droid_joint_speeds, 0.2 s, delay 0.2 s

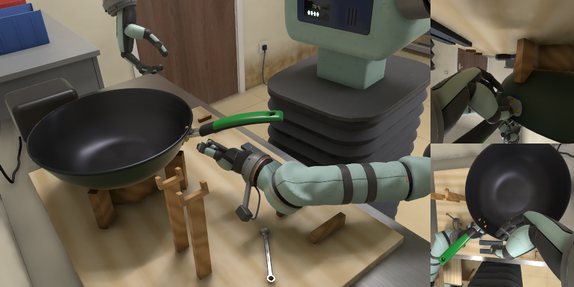R joints 75 62 -52 96 141 -100 134, 465 -121 1131, -41 79 -46, 44 -28 -85, 19, tips 13 24 104, 18 55 105, 4 55 105. L joints 28 25 -35 87 143 -54 154, 471 -23 984, 53 -72 45, 56 69 45, 7, tips 15 -25 91, 15 -53 92, 5 -37 62. Torso joints 302. Base. Camera 831 484 1397, -52 -65 -56, -75 66 -7

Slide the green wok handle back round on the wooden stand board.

[-0.26, 0.76, 0.24, 0.53, 0.40, 0.06, -0.17, 0.76, 0.000, 0.000, 0.000, 0.000, 0.000, 0.000, 0.000, 0.000, 0.000, -0.47, 0.45, -0.11, 0.96, -0.69, 0.50, 0.00, 0.91, 0.000, 0.000, 0.000, 0.000, 0.000, 0.000, 0.000, 0.000, 0.000, 0.002, 0.000, 0.000, 0.00]
